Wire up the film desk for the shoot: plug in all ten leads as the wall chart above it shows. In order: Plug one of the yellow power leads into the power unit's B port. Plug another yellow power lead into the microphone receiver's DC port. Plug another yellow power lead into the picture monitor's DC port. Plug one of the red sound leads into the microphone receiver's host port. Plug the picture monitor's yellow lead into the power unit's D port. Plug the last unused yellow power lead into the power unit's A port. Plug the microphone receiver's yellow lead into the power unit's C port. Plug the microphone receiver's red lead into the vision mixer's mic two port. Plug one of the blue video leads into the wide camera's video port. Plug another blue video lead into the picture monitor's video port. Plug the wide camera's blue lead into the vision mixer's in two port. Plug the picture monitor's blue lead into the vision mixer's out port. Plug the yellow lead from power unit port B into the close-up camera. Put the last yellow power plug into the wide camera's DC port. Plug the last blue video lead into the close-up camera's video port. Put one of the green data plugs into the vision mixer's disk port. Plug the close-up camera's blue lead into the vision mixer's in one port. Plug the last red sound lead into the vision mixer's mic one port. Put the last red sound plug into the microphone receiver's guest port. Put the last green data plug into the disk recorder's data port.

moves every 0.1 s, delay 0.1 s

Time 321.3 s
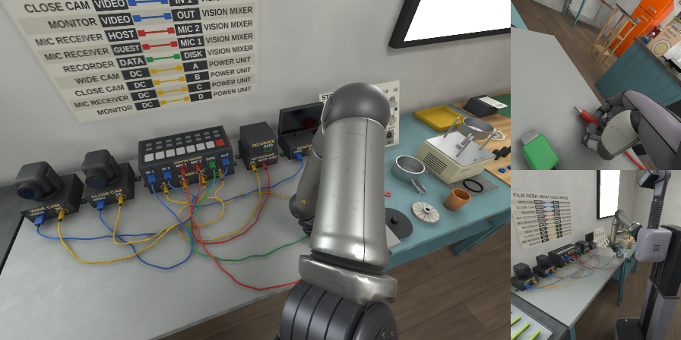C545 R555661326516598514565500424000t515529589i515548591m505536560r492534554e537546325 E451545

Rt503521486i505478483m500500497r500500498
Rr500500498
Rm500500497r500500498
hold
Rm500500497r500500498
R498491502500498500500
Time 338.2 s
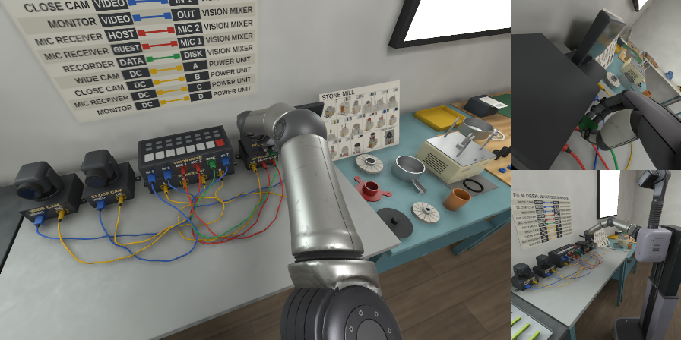C545 R515637410495599515595500533012t511526604i520551605m505552605r492536547e520561331 E451545

hold
hold
Rt505520493m500489495
hold
hold
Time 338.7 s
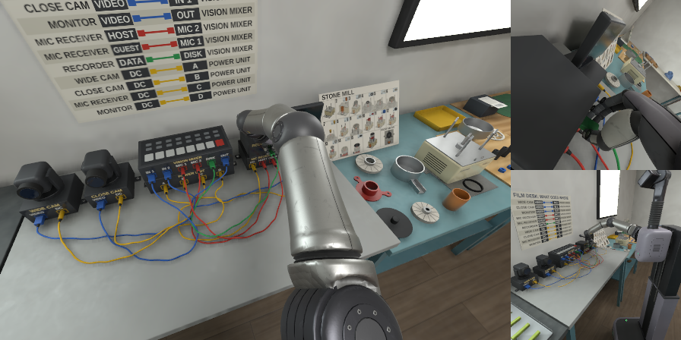C545 R515637411495599515595500533012t509527604i520551605m505553605r492536547e519562332 E451545

R494499503t507527488i498485494m499486493
R491500504t508529486i497484493m498485492
R489500506
R487500507m499484492
R487501508
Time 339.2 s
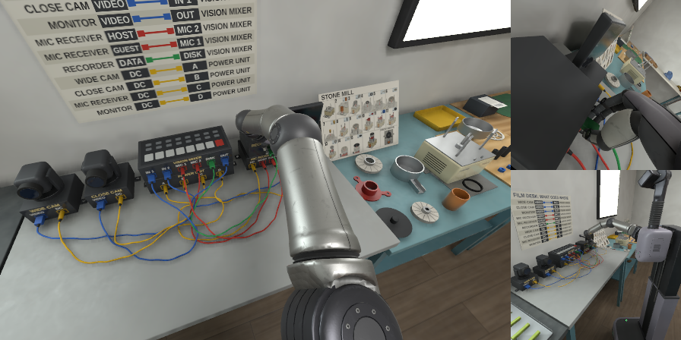C545 R514637412495599515595500532012t509527604i518551605m503552604r492536547e517563332 E451545

R488501509
R488501509t506529486m500486494
R490502508
hold
hold
